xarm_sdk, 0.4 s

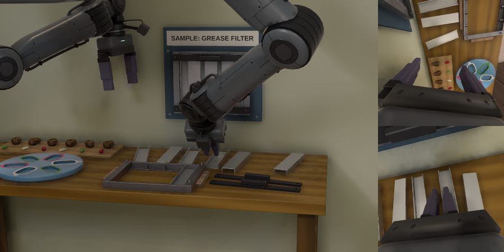R 454 -266 29, 70 -2 -71, -2 -100 0, 14. L 463 -22 200, -1 -11 -99, -95 31 -3, 94. Camera -1105 -565 460, 95 22 -23, 22 -98 -2
right.set_servo_cartesian([454.0, -266.1, 29.5, 179.7, -44.5, -1.2])
right.set_gripper_position(130)
left.set_servo_cartesian([463.1, -21.7, 199.8, -178.4, -6.0, -108.5])
left.set_gripper_position(850)

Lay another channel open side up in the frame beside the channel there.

right.set_servo_cartesian([455.1, -267.0, 22.2, 179.7, -44.5, -1.2])
right.set_gripper_position(94)
left.set_servo_cartesian([462.9, -21.8, 199.7, -178.4, -6.0, -108.5])
